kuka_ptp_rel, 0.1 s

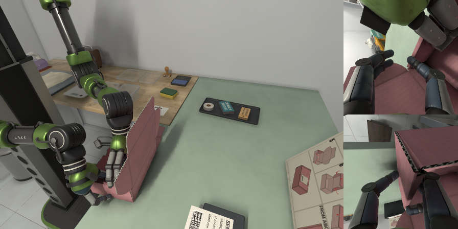R joints -11 -10 105 -31 -77 -77, 481 -173 25, 35 25 -90, -18 97 19, 5, tips 0 -11 144, 12 11 145, -12 11 146. L joints -32 15 84 10 -87 -38, 531 -169 106, 27 -78 -56, -19 53 -83, 28, tips 0 22 145, 12 -23 147, -12 -23 146. Torso joints 701. Base. Camera 818 -402 588, -31 74 -59, 93 36 -4

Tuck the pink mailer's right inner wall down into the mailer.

R: GRIP(0.0)
R: SET_middle({middle_x 0.0, middle_y 0.0, middle_z 0.9})
L: GRIP(61.8)
